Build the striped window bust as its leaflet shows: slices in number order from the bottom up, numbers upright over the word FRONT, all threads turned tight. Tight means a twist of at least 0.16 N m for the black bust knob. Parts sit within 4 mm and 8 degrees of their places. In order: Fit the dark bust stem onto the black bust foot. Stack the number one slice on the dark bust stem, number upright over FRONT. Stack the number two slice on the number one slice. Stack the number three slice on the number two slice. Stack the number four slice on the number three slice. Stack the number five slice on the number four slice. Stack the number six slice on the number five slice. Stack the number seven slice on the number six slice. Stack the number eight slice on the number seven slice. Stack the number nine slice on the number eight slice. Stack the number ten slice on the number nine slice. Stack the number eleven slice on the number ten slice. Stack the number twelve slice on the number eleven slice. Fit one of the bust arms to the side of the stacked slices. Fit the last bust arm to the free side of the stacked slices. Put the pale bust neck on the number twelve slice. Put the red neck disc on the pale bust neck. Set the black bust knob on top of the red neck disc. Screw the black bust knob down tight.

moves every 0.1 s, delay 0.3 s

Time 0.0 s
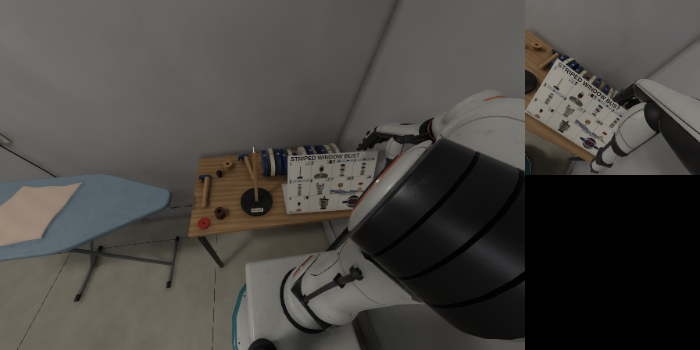C550 R601614356500600500488500599136t521485675i530648677m506649678r482650673l460647646e532530259

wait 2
Ri501500500m501500500r500485502l500497502
Ri503500500m502500500r501441491l502469509
Ri503500500m503500500r502417458l509424494
Rr503432425l510415454
Rr502471436l506448436
Rr501495468l501487452
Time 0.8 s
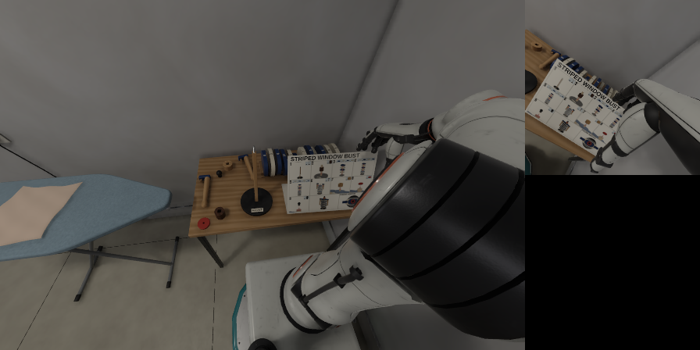C550 R601614356500600500488500599136t521485675i532648677m507649678r483605669l462624654e532530259

Rl500501483
Ri501498501r501500497l501502492
R495500502t500506501i501491501m500494500
R488499506498501501500t500511502i500486501m500488500
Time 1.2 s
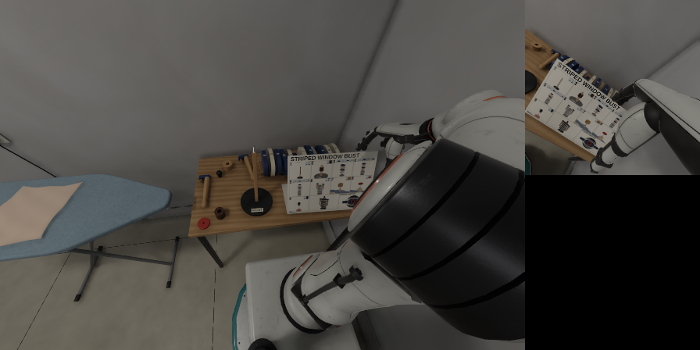C550 R601614356500600500488500599136t521484675i533648677m509649678r485557596l469554590e532530259

R476498512496502501500t500512501i500489500m500488500
R463498519495503502500t500512500i500490499m500488500
R455498524494504502500t500510500i500489500m500488500
R453497528494504502500t500511500i500488500m500488500
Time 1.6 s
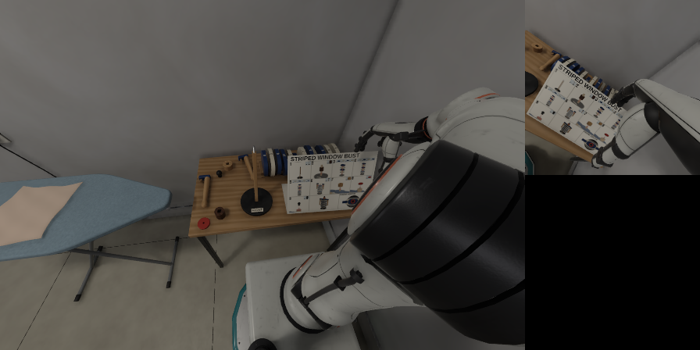C550 R597614358499600497489502599124t521493677i533636678m509640678r486557594l470556585e532530259

R453497530494505502500t500511500i500487500m500488500
R455499530494505502500t500510500i500495500m500488500
R455500531495506501500t500509500i500495500m500495500
R455500531496506501500t500503500m500496500
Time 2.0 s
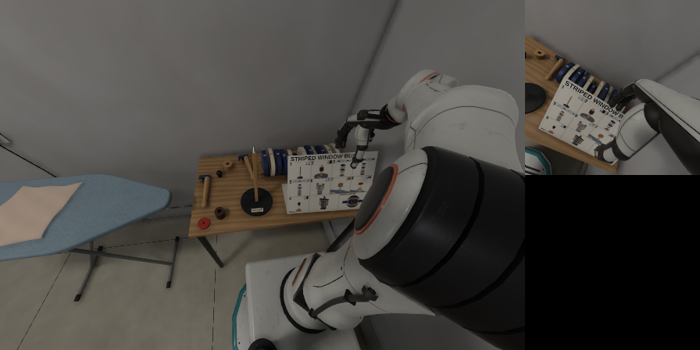C550 R578613369496599487495513599095t522507677i534621678m509625678r486557594l470556585e532530258

R454501531496506501500t500503500
R454503530496506500500
R453505527496507500500t500508499i500496499m500495499r499501497l500500497
R452507524497507500500t500501500i500499500m500499500r499500500l500500499
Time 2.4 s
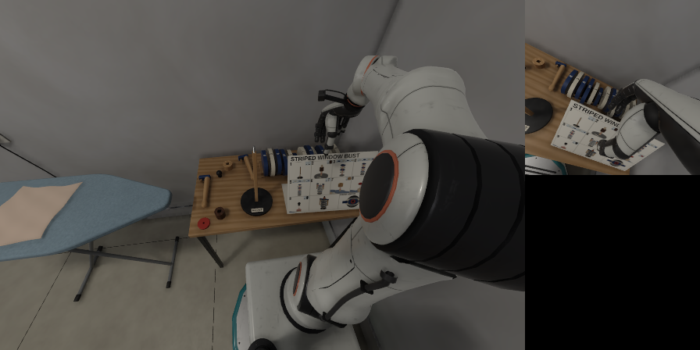C550 R558613382493597478504522597078t522516677i533615678m509616678r486557594l470556585e535530264

R452509522497507500500i500501500m500501500r500500501l500500501
R451511519497507499500
R450513516497507499500
R449514512498507499500
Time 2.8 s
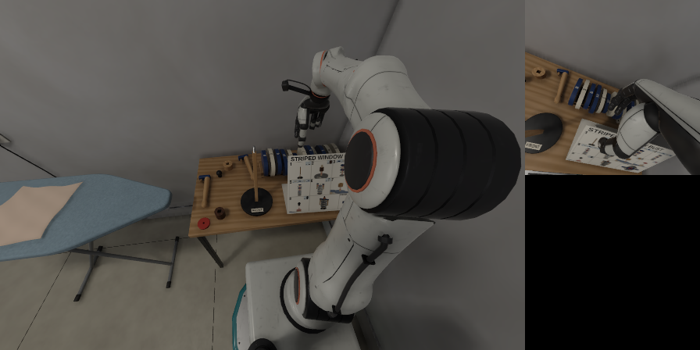C550 R538616394492596472514529595071t522520677i534613678m509613678r486557593l470556583e536531275

R449515508498507498500
R450516504497507498500
R450518500497508499500
R451520496498508498500
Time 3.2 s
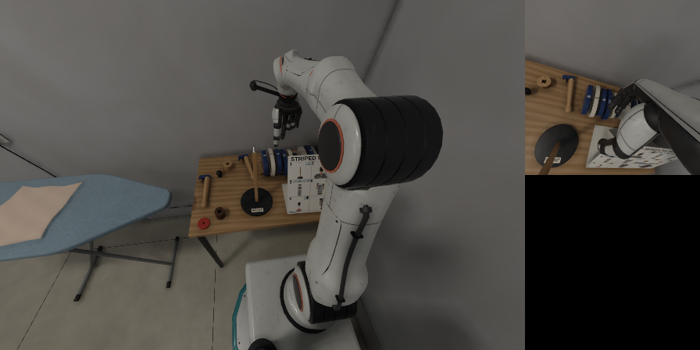C550 R516622400492594468526533591075t521518677i534614678m509615678r486557594l470556585e532534286

R452520491498508498500
R453520487498507498500
R454521482498508498500
R455521479498508498500
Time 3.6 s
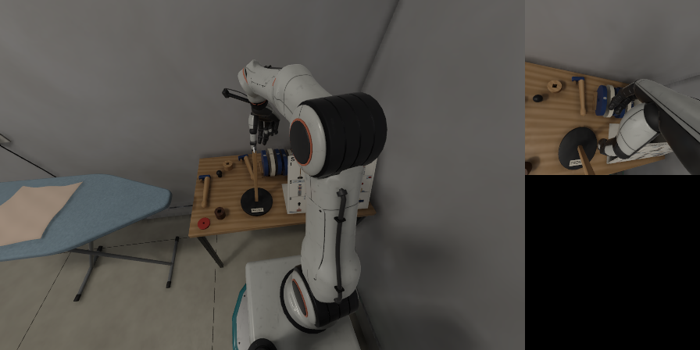C550 R494630400492593465538535585075t521518677i534614678m509615678r486557594l470556585e524538295

R458521475498508497500
R460521472497508497500
R462521468497508498500
R465520466498508498500
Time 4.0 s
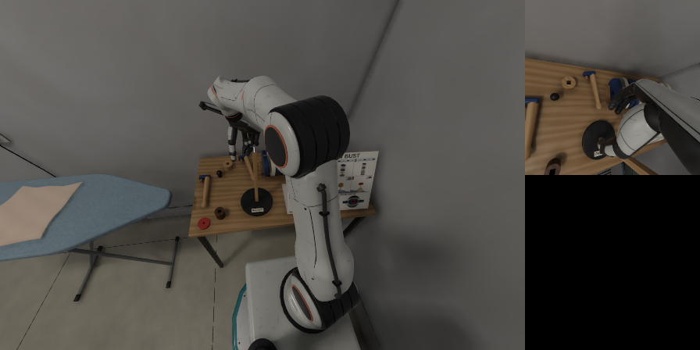C550 R474640392491593464550536579075t521518677i534614678m509615678r486557594l470556585e515541298

R467519463498508498500
R468519460498508497500
R471518459499508497500
R473517457499508498500
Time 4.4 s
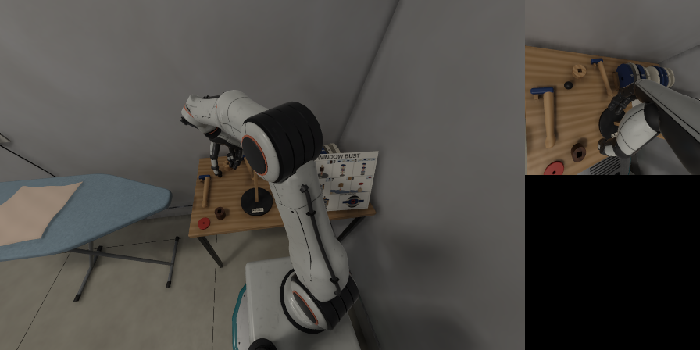C550 R457649379491592462561535571075t521518677i534614678m509615678r486557594l470556585e507544298

R475516456499508498500
R476516454499509498500
R478514457499508498500
R481512462500507498500
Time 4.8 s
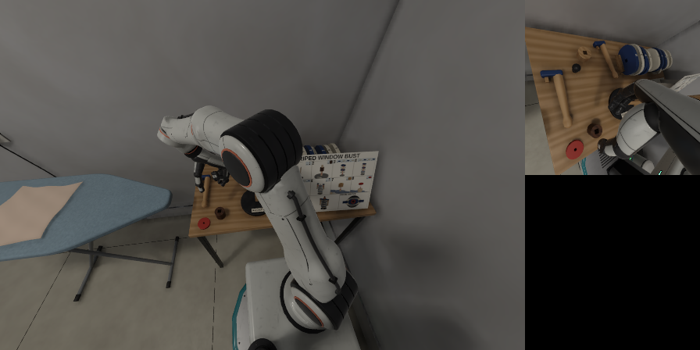C550 R444657361491592463571532562075t521518677i534614678m509615678r486557594l470556585e500545295

R486509471500505499500
R492505482499503500500
R497501491
R499500497499501500500
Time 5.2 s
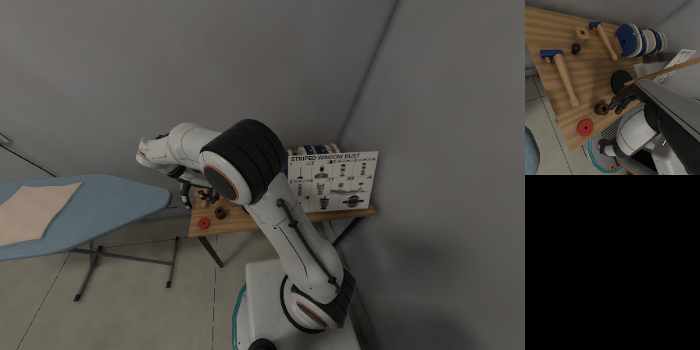C550 R434664344490593465580529553075t521518677i534614678m509615678r486557594l470556585e493547291

R500499499
hold
hold
hold
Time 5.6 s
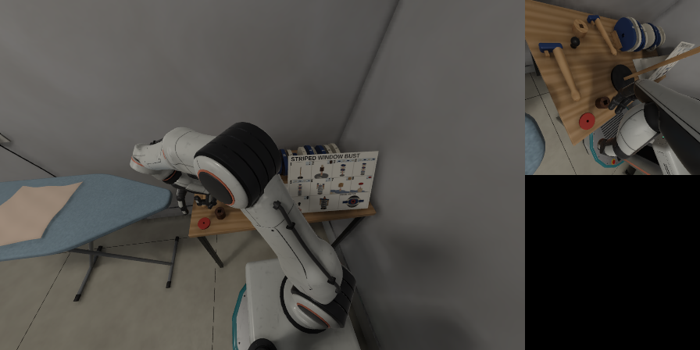C550 R432665340490593465581529551075t521518677i534614678m509615678r486557594l470556585e492547290

hold
hold
R502499499
hold
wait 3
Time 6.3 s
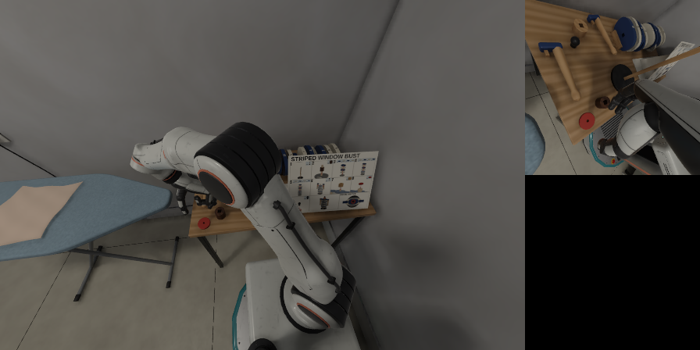C550 R432665340489593464581529551075t521518677i534614678m509615678r486557594l470556585e492547290

B500499500
B500498500
B500496500
B500495500
B501495500
B501494500
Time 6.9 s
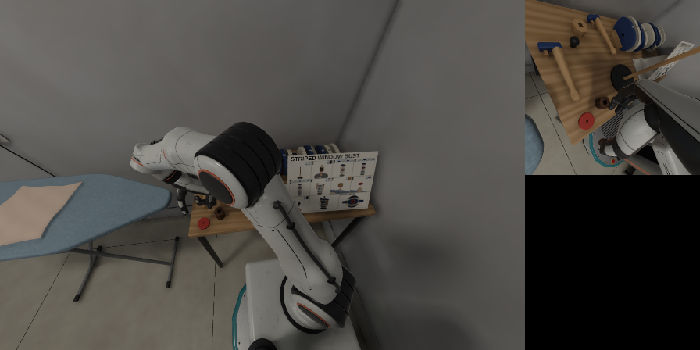C550 R432665340489593464581529551075t521518677i534614678m509615678r486557594l470556585e492547290

B500493500
B500492500
B501491500
B501491500
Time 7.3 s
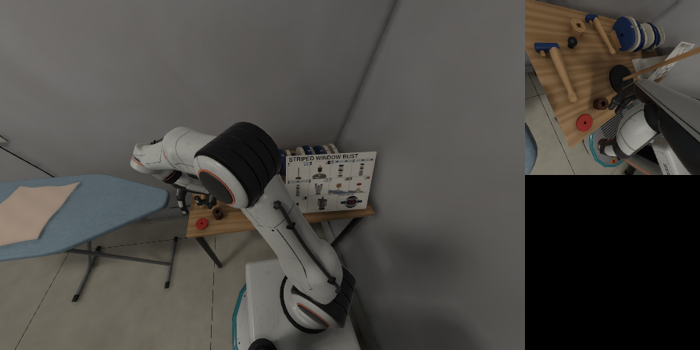C550 R432665340489593464581529551075t521518677i534614678m509615678r486557594l470556585e491547289

B501490500
B500490500
B500490500
B501489500
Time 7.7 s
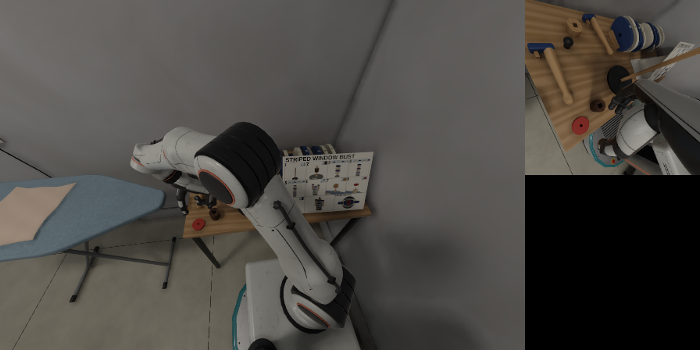C550 R432665340489593464581529551075t521518677i534614678m509615678r486557594l470556585e491547289

B501489500
B501490500
B501490500
B501490500
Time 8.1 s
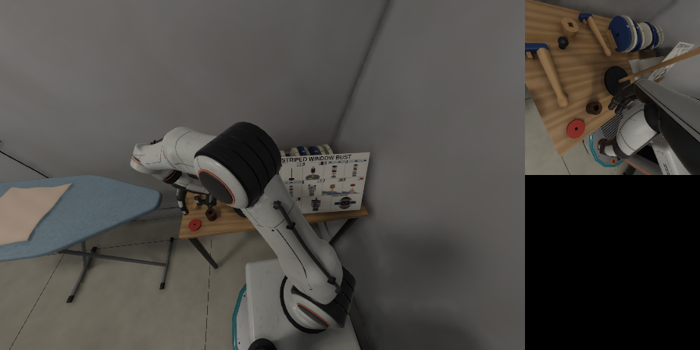C550 R432665340489593464581529551075t521518677i534614678m509615678r486557594l470556585e491547289

B500490500
B500491500
B501492500
B501492500
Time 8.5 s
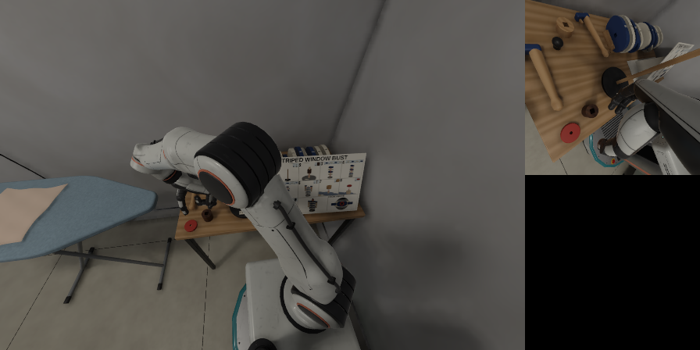C550 R432665340489593464581529551075t521518677i534614678m509615678r486557594l470556585e491547289

R501499500 B500493500
B500494500
B500495500
B501496500
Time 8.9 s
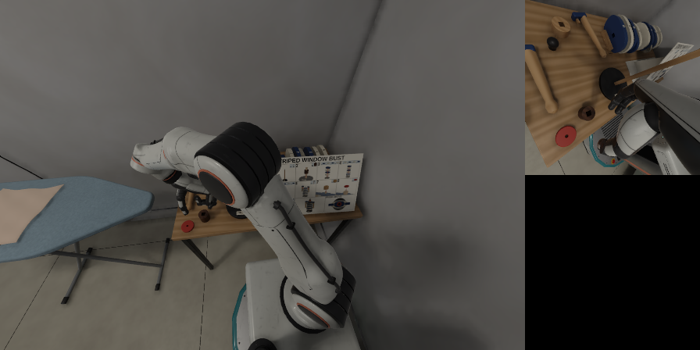C550 R432665340489593464581529551075t521518677i534614678m509615678r486557594l470556585e491547289

B500497500
hold
B500499500
hold
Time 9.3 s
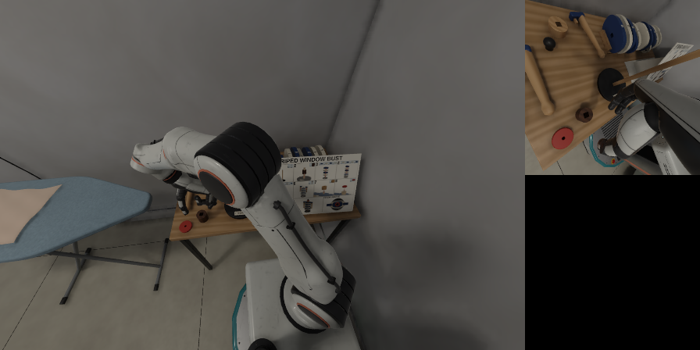C550 R432665340489593464581529551075t521518677i534614678m509615678r486557594l470556585e491547290

hold
hold
hold
hold
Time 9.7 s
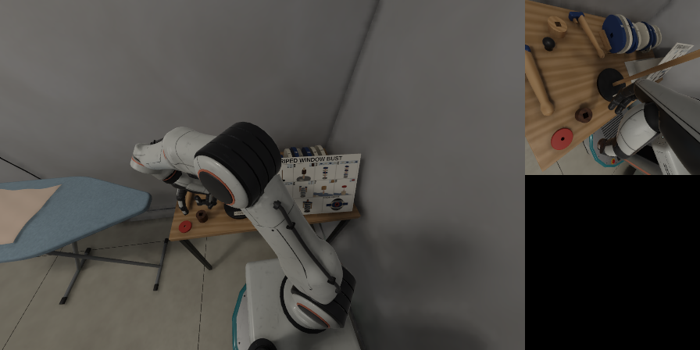C550 R432665340489593464581529551075t521518677i534614678m509615678r486557594l470556585e492547290

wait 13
R499500499504503499500
R497502499509507498500
R496504498512510498500
R496505498513511498500
R497505498514511498500
R497505498514510498500
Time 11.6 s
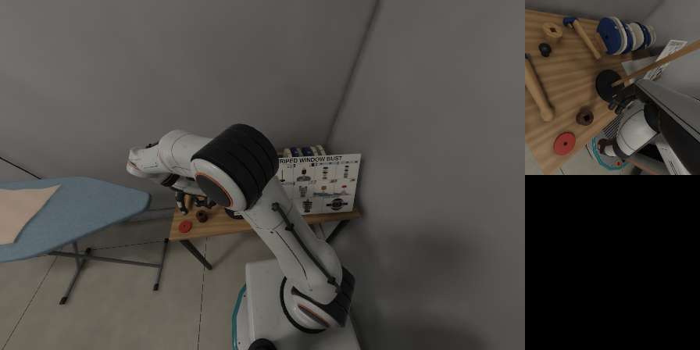C550 R431666340489596473585523548075t521518677i534614678m509615678r486557594l470556585e491547289

R497505497514510499500
R497505497514511499500
R497506497514511499500
R497507497514510499500
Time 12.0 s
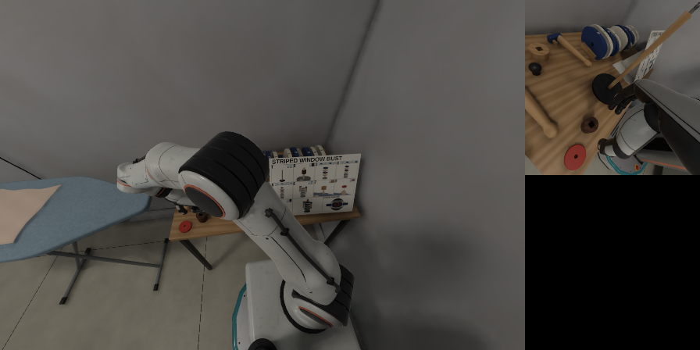C550 R429668341490599496592511537075t521518677i534614678m509615678r486557594l470556585e487548286

R498507497514510500500
R499507497514510500500
R500505498512508500500
R500504498508506500500
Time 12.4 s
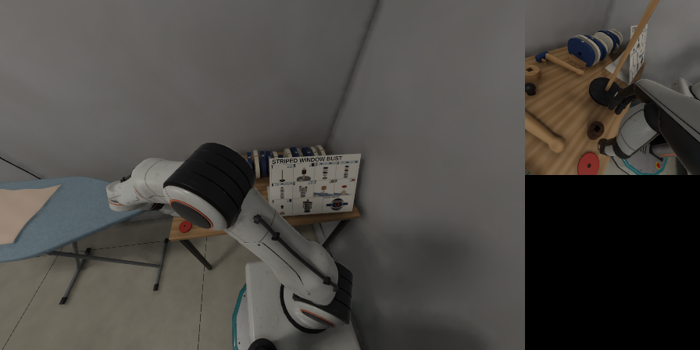C550 R428671341492598519597503523075t521518677i534614678m509615678r486557594l470556585e482551283

R500502499504503500500
R500501500502501500500
hold
R501499499
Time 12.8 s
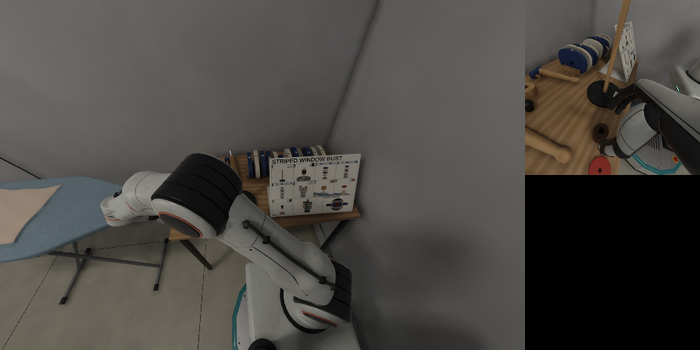C550 R428673342496594535599500512075t521518677i534614678m509615678r486557594l470556585e478554281

hold
hold
R501506500500502500500
R502514500500504500500
R502524501500507500500
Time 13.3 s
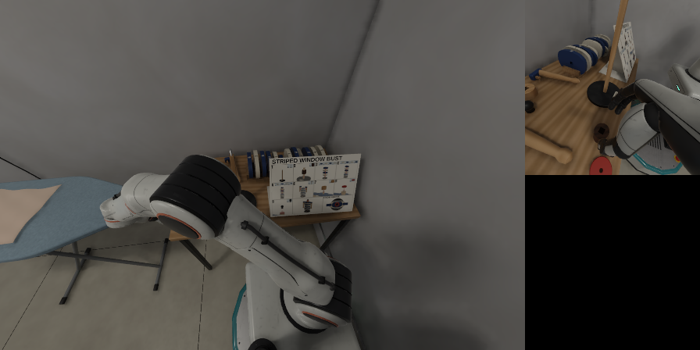C550 R428673342496593536599500512075t521518677i534614678m509615678r486557594l470556585e477555281

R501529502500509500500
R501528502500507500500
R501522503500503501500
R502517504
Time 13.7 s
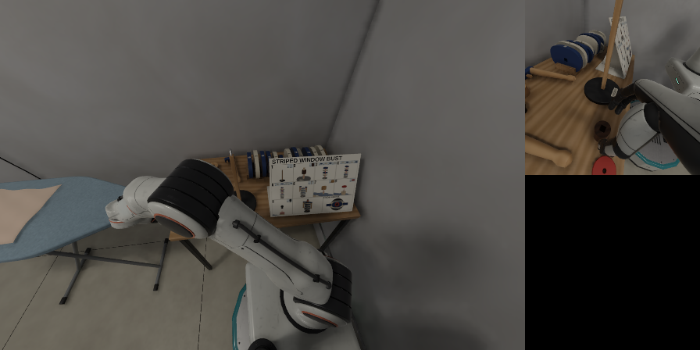C550 R428681342499593536600500503075t521518677i534614678m509615678r486557594l470556585e474559283

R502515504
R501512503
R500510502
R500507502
